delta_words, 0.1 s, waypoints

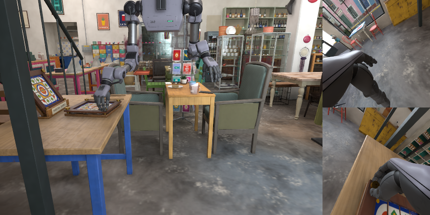R -334 329 1167, 0 100 0, -28 0 -96, 19, tips 15 29 124, 22 62 125, 5 64 125, -11 40 62, -27 38 56. L 293 179 1291, 0 100 0, -36 0 93, 96, tips 15 12 123, 26 -105 124, 5 -106 125, -16 -106 122, -40 -102 103. Base. Camera 1162, 0 27 96, 100 1 0

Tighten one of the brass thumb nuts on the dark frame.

R left 1 up 1 cw 12 close 15t503524492i499489497m500486495r500500497l500501497 L up 1 tipaway 0i500500500m500500500 B500500500
